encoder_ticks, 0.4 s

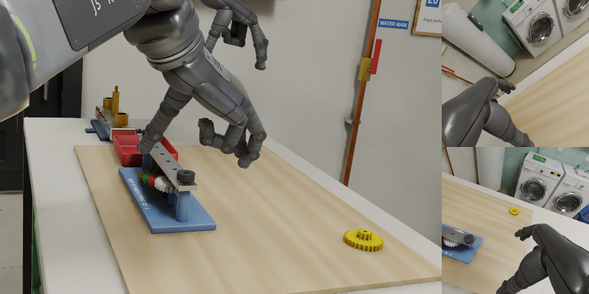R joints 61 77 -45 130 76 -72 63, 403 -254 174, -5 35 -94, 99 -8 -8, 96, tips 15 -12 123, 24 105 124, 6 106 125, -10 40 66, -21 39 60. L joints 99 30 -80 86 64 -83 56, 592 116 228, 0 0 -100, -100 0 0, 96, tips 15 12 123, 23 -106 124, 6 -106 125, -10 -40 67, -21 -39 60. Torso joints 295. Base. Camera 194 -827 355, 37 89 -28, 93 -36 10
2741,2921,1533,3522,2913,1230,2764,96,15,-12,123,24,105,124,6,106,125,-10,40,66,-21,39,60,3174,2388,1135,3031,2780,1107,2684,96,15,12,123,23,-106,124,6,-106,125,-10,-40,67,-21,-39,60,295,0,0,2048

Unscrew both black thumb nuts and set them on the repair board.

2971,2805,1316,3506,2898,1189,2829,96,15,-12,123,24,106,124,5,106,125,-10,40,66,-22,39,60,3176,2388,1137,3031,2781,1105,2684,96,15,12,123,23,-106,124,6,-106,125,-10,-40,66,-21,-39,59,293,0,0,2048
